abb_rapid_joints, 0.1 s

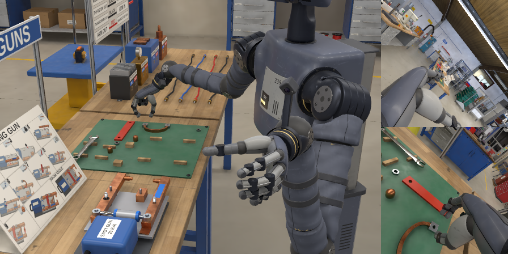R joints -17 49 54 60 64 -61 -38, 285 -784 58, 3 -2 -100, 91 -41 3, 36, tips 15 21 124, 24 72 125, 6 72 126, -10 40 66, -22 39 60. L joints 20 21 31 141 -6 -74 94, 462 489 501, 100 7 4, 8 -99 -11, 96, tips 15 12 123, 21 -106 124, 4 -106 125, -13 -107 122, -28 -104 102. Torso joints 775. Base. Camera 737 1124 872, -30 -86 -41, -95 33 -1
T_ROB_R: MoveAbsJ [-17.3,48.9,54.4,60.3,64.0,-60.7,-38.2], vmax, fine, tool0;
T_ROB_R: g_MoveTo 36.1;
T_ROB_R: Set_thumb [14.8,21.1,124.2];
T_ROB_R: Set_index [23.6,71.9,125.0];
T_ROB_R: Set_middle [6.2,72.4,125.5];
T_ROB_R: Set_ring [-9.9,40.0,65.8];
T_ROB_R: Set_little [-21.6,38.9,59.5];
T_ROB_L: MoveAbsJ [20.4,21.1,30.6,140.6,-6.0,-74.3,93.9], vmax, fine, tool0;
T_ROB_L: g_MoveTo 96.0;
T_ROB_L: Set_thumb [15.0,12.0,123.1];
T_ROB_L: Set_index [21.1,-105.6,124.2];
T_ROB_L: Set_middle [4.0,-106.2,125.3];
T_ROB_L: Set_ring [-12.6,-106.9,121.5];
T_ROB_L: Set_little [-28.2,-104.4,102.2];
Set_torso [774.5];
Set_base [0.0,0.0,0.0];

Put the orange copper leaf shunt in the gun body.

T_ROB_R: MoveAbsJ [-16.8,48.7,53.9,59.5,64.0,-60.0,-39.0], vmax, fine, tool0;
T_ROB_R: g_MoveTo 36.2;
T_ROB_R: Set_thumb [15.4,21.2,123.8];
T_ROB_R: Set_index [23.6,72.1,125.0];
T_ROB_R: Set_middle [6.1,72.8,124.8];
T_ROB_R: Set_ring [-9.8,40.6,65.4];
T_ROB_R: Set_little [-21.1,38.9,58.8];
Set_base [0.1,-0.1,0.0];
